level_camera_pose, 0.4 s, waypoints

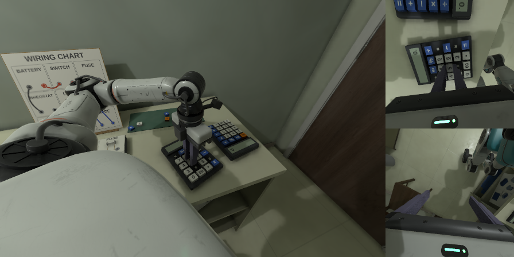R 444 111 -241, 0 100 0, -66 0 75, 128. L -7 394 306, 0 100 0, 61 0 -79, 20. Base. Head 49 40. Camera 436, 0 64 77, 100 0 0
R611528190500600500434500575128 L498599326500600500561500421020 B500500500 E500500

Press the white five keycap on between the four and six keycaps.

L498598326500600500561500421035
